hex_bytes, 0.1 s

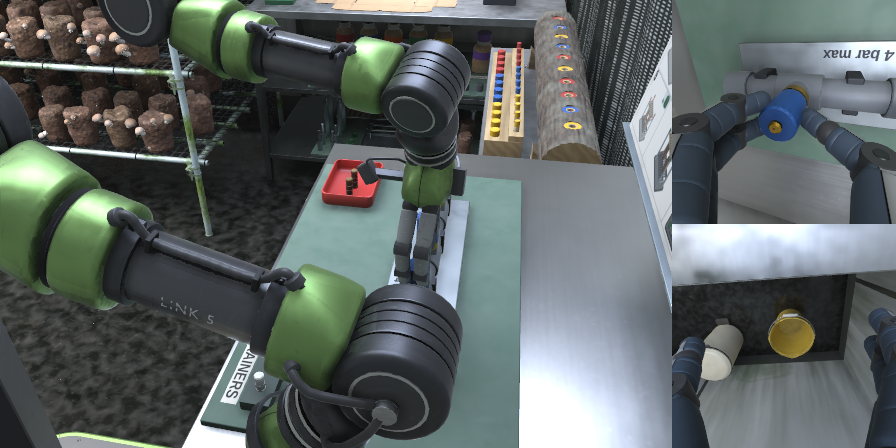R -41 530 294, 0 100 0, 98 0 -21, 126, tips 0 -75 146, 12 74 147, -12 74 147. L 80 501 602, -11 95 -29, 34 31 89, 23, tips 0 21 145, 12 -19 146, -12 -19 146. Base. Camera 617, -2 58 81, 100 4 0

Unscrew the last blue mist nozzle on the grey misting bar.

8008008008008008000008008008008008008008008008008187FA7FE7EE737543F108007F37F380080F7F380080D7F3800800800
